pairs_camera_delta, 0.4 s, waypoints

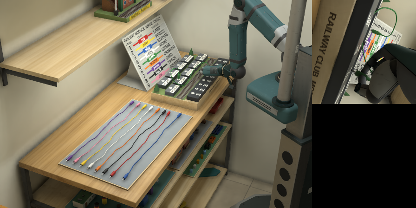R 267 -175 2571, -7 -14 99, -100 -3 -8, 1, tips 18 34 107, 19 56 108, 7 45 65. Base. Camera 2102, 0 -85 -52

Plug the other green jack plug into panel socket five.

position x=+0 y=+3 z=+2 rotation rx=+0.0 ry=+0.1 rz=-0.2 grip=-1 thumb thumb_x=+0 thumb_y=+4 thumb_z=-2 index index_x=+1 index_y=-4 index_z=-3 middle middle_x=+0 middle_y=+0 middle_z=+0 | base forward=+0 left=+0 turn_left=+0.0
